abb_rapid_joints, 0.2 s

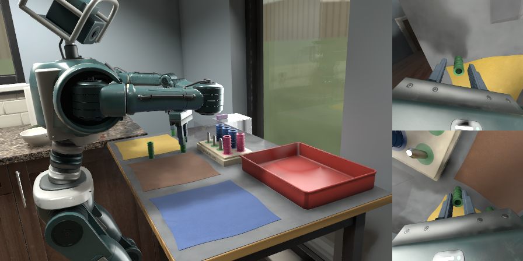R joints 84 10 -90 100 -96 91 -46, 382 34 48, 0 0 -100, -71 -71 0, 22. L joints 84 61 -88 111 85 -88 25, 426 273 50, 1 0 -100, -43 -90 -1, 51. Torso joints 416. Base. Camera -12 -1052 406, 37 89 -27, 91 -40 -6
T_ROB_R: MoveAbsJ [84.3,10.4,-89.5,99.7,-95.9,90.6,-45.8], vmax, fine, tool0;
T_ROB_R: g_MoveTo 22.0;
T_ROB_L: MoveAbsJ [84.0,61.1,-87.9,111.5,85.5,-87.7,25.0], vmax, fine, tool0;
T_ROB_L: g_MoveTo 50.9;
Set_torso [415.9];
Set_base [0.0,0.0,0.0];

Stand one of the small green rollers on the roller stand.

T_ROB_R: MoveAbsJ [85.6,10.3,-88.3,99.9,-94.4,91.8,-45.7], vmax, fine, tool0;
T_ROB_R: g_MoveTo 19.0;
Set_base [-0.1,0.0,0.0];
